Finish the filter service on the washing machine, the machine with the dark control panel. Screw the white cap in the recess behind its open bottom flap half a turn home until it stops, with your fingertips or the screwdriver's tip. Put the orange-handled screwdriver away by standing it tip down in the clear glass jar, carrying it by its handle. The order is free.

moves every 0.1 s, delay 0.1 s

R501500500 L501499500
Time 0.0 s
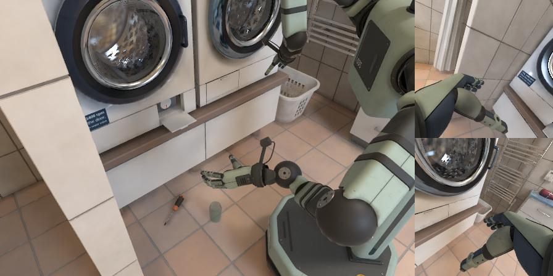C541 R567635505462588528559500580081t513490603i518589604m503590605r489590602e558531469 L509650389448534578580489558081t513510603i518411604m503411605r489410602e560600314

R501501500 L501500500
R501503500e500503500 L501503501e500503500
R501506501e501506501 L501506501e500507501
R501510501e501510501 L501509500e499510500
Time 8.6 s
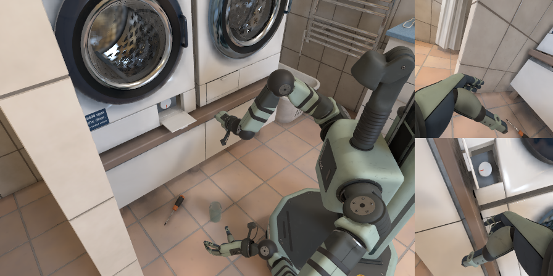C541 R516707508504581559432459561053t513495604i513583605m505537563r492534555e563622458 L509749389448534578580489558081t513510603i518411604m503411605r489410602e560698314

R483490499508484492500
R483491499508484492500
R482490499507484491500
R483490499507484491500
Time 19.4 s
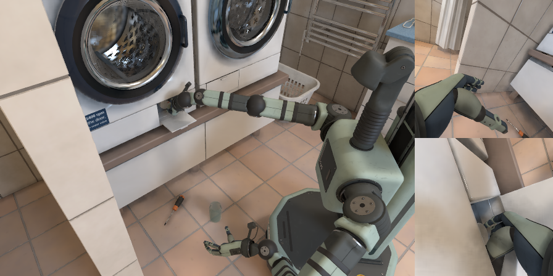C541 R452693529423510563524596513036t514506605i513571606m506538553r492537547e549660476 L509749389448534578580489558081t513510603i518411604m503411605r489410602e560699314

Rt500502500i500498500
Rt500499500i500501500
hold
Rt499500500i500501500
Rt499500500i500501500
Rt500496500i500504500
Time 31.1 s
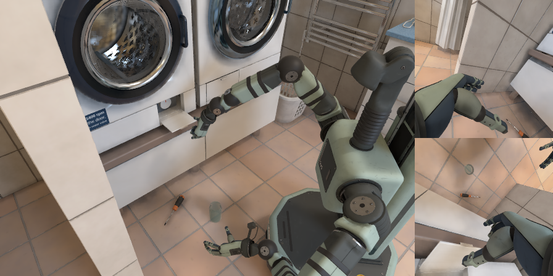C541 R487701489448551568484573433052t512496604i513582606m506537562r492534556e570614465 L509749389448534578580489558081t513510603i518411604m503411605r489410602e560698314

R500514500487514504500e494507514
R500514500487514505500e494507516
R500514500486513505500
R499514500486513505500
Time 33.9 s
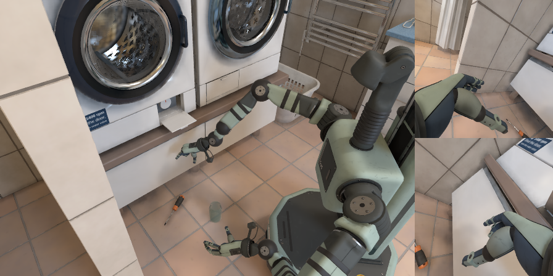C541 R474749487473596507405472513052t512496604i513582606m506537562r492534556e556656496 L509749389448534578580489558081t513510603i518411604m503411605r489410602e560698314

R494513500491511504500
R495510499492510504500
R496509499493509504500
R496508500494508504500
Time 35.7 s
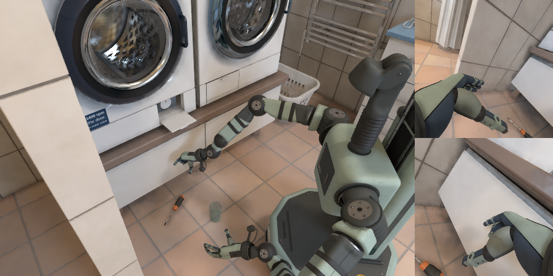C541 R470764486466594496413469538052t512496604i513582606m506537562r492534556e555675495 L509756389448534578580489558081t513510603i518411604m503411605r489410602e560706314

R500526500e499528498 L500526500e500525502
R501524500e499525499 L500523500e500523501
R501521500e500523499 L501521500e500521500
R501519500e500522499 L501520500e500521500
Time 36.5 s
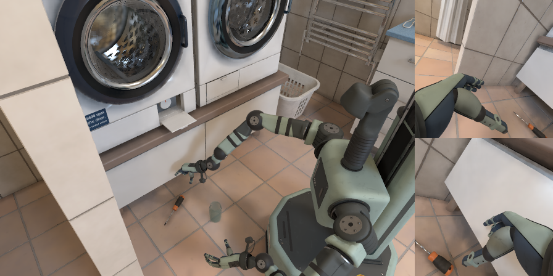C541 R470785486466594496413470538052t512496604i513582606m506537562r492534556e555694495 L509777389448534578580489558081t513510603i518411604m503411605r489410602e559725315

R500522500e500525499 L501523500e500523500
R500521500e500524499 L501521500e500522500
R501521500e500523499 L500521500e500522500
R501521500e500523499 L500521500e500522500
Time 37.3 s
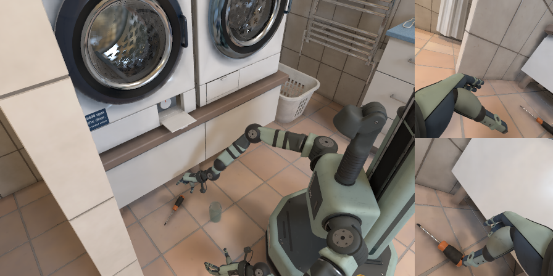C541 R470802486466594496413470538052t512496604i513582606m506537562r492534556e555713495 L509794389448534578580489558081t513510603i518411604m503411605r489410602e560743315

R500518500e500521499 L500518500e499519500
R501520500e500522499 L500519500e499521500
R501522500e500524499 L500522500e500523500
R500521500e500524499 L500522500e500523500
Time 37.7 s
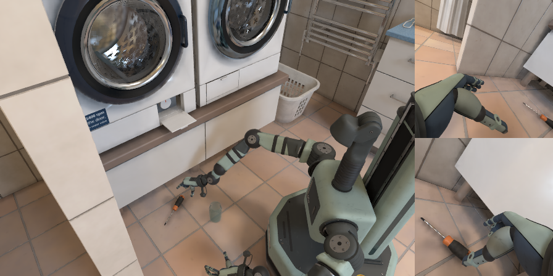C541 R470812486466594496413470538052t512496604i513582606m506537562r492534556e555721495 L509804389448534578580489558081t513510603i518411604m503411605r489410602e559752315

R500520500e500523500 L500520500e500522500
R500517500e500520500 L500517500e500520499
R501514500e500517501 L500514500e500517498
R500509500e500512500 L500509500e500512499
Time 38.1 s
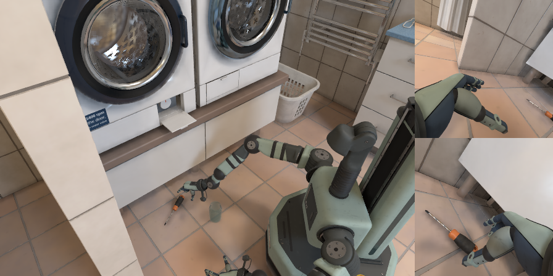C541 R470819486466594496413470538052t512496604i513582606m506537562r492534556e555729495 L509811389448534578580489558081t513510603i518411604m503411605r489410602e559760314

R500504500 L501504500
hold
hold
hold
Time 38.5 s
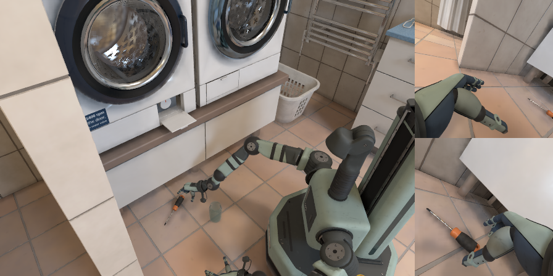C541 R470820486466594496413469538052t512496604i513582606m506537562r492534556e555731495 L509812389448534578580489558081t513510603i518411604m503411605r489410602e560761314

hold
L500500500
Ri500501500m500499502
Rt500498500i502503499m499501513r500499506
Rt500496500i503505499m498515532r499504527
Rt500495499i504505499m498542539r498530544
Rt500496499m499549528r497554538
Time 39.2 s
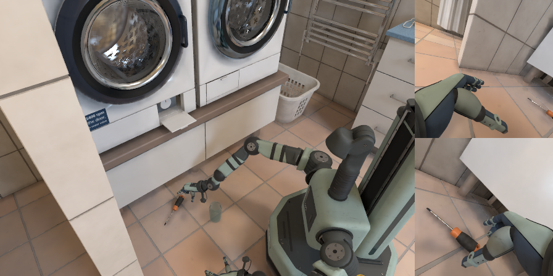C541 R470820486466594496413470538059t512492604i515585605m504543586r491533574e555731495 L509812389448534578580489558081t513510603i518411604m503411605r489410602e560761314

Ri502503499m500534510r499551518
Rm500518501r500524503
Rr500511498
Ri500499500m500499500r500502499
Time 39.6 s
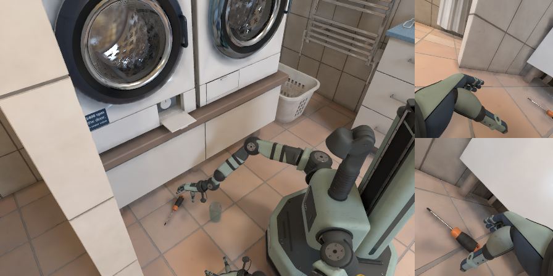C541 R470820486466594496413470538081t512490603i517587605m503587606r489585603e555731495 L509812389448534578580489558081t513510603i518411604m503411605r489410602e560761314

R496506503497499502500t500504501i500496500m500493499r500498499
R490516506493498504500t500507501i500493500m500490499r500492500
R486524509491498504500t500510501i500493499m500489500r500490500
R486524508492497504500t500511501i500494499m500494501r500490500
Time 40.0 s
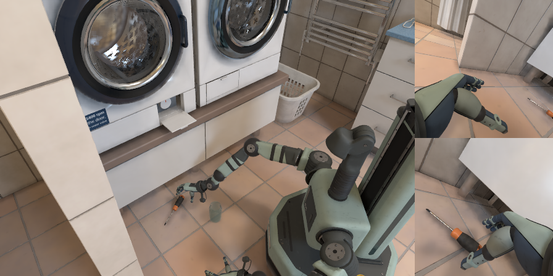C541 R467824488463592490413469539073t512495604i517580606m503580605r489582602e555739495 L509812389448534578580489558081t513510603i518411604m503411605r489410602e560762314

R488522507494498504500t500505500i500499499m500495500r500495500
R490520506496499503500t500504500i500497500r500497500
R492517503497499501500t500503500i500497500m500498500
R495514503t500501500i500498500
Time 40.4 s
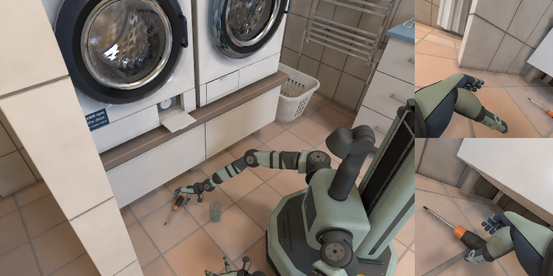C541 R462834490460590481413470539058t513503605i517575605m503573605r489574602e556754490 L509812389448534578580489558081t513510603i518411604m503411605r489410602e560761314

R496512502t500507500i500496500m500497500r500499500
R497509502500500501500t500501500i501499500m499500500
R499505501t500503500i500497500m500499500
Rt500499500i500501500m500501500
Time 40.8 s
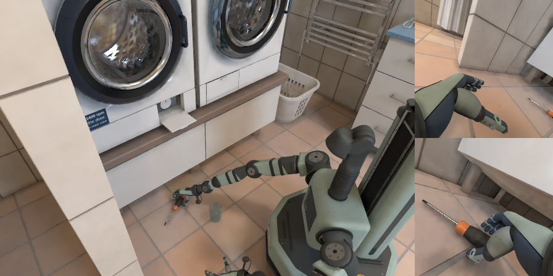C541 R460838491459589480413469539054t513506605i518572605m503572605r490573602e559763484 L509812389448534578580489558081t513510603i518411604m503411605r489410602e560761314

Ri500501500
Rm500501500
Ri500499500m500499500
Rt499503500i500495500m500496500r500496500
Rt499504500m500495500r500495500
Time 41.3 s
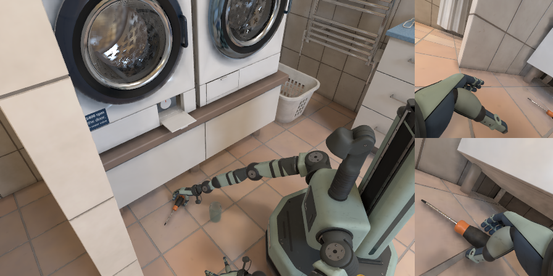C541 R460838491460589480413469539053t513506605i517571605m503571605r490573602e559764484 L509812389448534578580489558081t513510603i518411604m503411605r489410602e560762314

Ri500495500m500495500r500495500
Rt500504500i500495500m500495500r500495500
R501501500t500504500i500495500m500495500r500495500
Rt500505500i500495500m500495500r500495500
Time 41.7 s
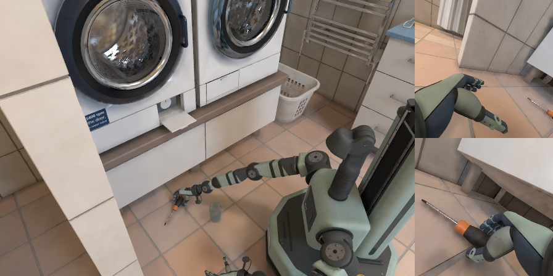C541 R460839491460589480413470539045t513507605i517565605m503565605r490566602e559764484 L509812389448534578580489558081t513510603i518411604m503411605r489410602e560762314

Rt499505500i500495500m500495500r500495500
Rt499505500i500495500m500495500r500495500
Rt499505500i500495500m500495500r500495500
Rt499505500i500501500m500495500r500495500
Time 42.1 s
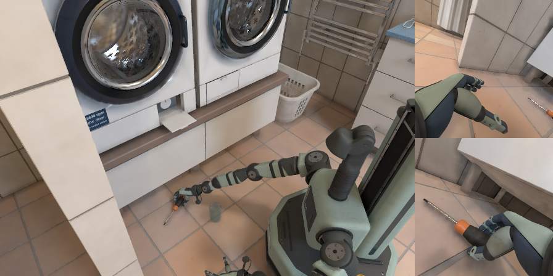C541 R460839491460589480413469539033t513513605i517559605m503558605r490559602e559764484 L509812389448534578580489558081t513510603i518411604m503411605r489410602e560762314

Rt499505500i500502500m500495500r500495500
Rt500506500m500495500r500495500
Rt500503500i500498500m500499500r500495500
Rt501514497i500491498m500497498r500497500
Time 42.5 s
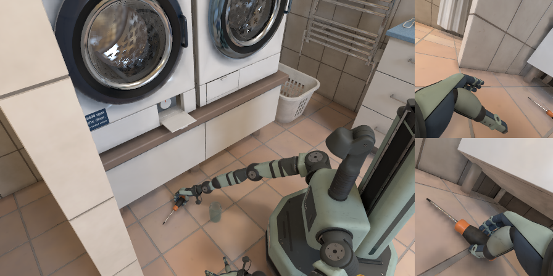C541 R460839491459589480413469539030t513515605i517560605m503556606r489554603e559764484 L509812389448534578580489558081t513510603i518411604m503411605r489410602e560762314

Rt502524493i500486496m500493496r500496499
Rt502529490i500485495m501491496r500495498
Rt502527491
Rt501528491i499484496m501490497
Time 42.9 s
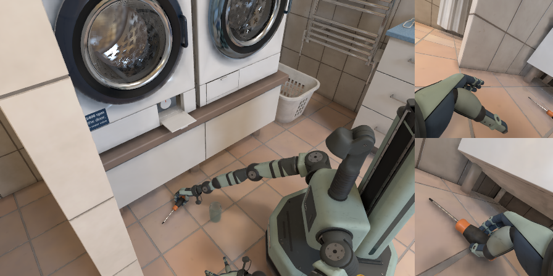C541 R460839491459589480413469539027t514517604i518557605m504555605r489553602e559764484 L509812389448534578580489558081t513510603i518411604m503411605r489410602e560762314

hold
Rr501496499
hold
R501492499
R503482498
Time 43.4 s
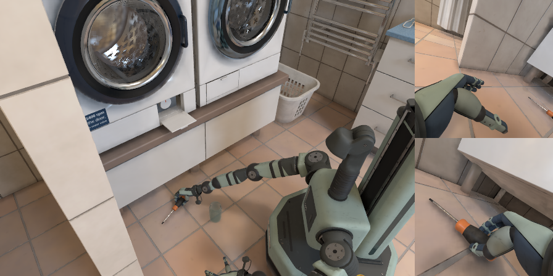C541 R460838491459589480413469539026t514517605i517557605m504555605r490553602e558762485 L509812389448534578580489558081t513510603i518411604m503411605r489410602e560762314

R506468497503499500500
R509459496506498499500
R510451496509496498500
R511448496511495498500
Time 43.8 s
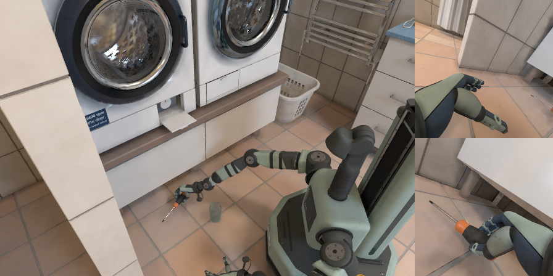C541 R463825490460590485413467536026t514517605i517557605m504555605r490553602e555738495 L509812389448534578580489558081t513510603i518411604m503411605r489410602e560762314

R512445495513494497500e504444511
R513445494515493497500e508446507
R514446494516492497500
R514447493517492496500t500529490i500485495
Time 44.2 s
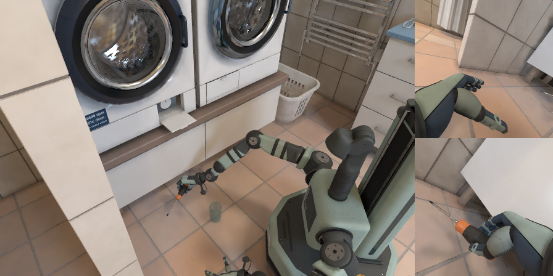C541 R469800488464593502408464518026t514517605i517557605m504555605r490553602e558715498 L509812389448534578580489558081t513510603i518411604m503411605r489410602e560762314

R515450492518493496500
R516454491518493496500
R517460491517492496500
R519465491517492496500
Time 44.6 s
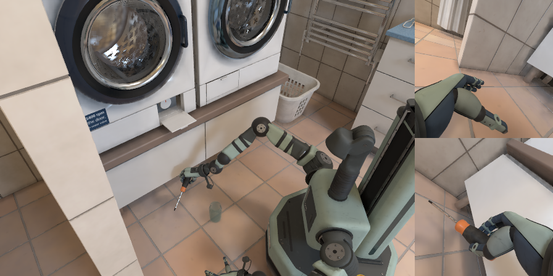C541 R475783486467592520406466501026t514517605i518557605m504555605r490553602e564696494 L509812389448534578580489558081t513510603i518411604m503411605r489410602e560762314

R521471491517493496500
R521475489518493496500e511475485
R522479489518492496500e511478485
R524482488517492496500
